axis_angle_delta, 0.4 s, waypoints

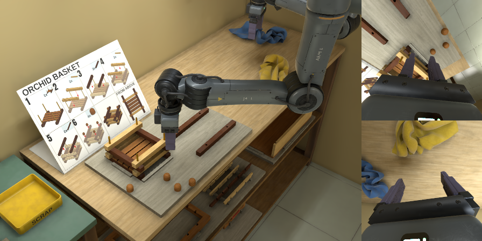R 335 -375 174, 0 0 -100, 0 100 0, 94. L 384 366 133, 0 0 -100, -39 92 0, 36. Base. Camera -20 1189 958, 32 -71 -63, -91 -41 0

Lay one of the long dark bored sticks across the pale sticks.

right position: 0.0 0.0 0.0
left position: 1.7 -11.7 0.0; rotation: 0.00 0.00 1.00 26.0; gripper: 3.1
base: 0.0 0.0 0.0
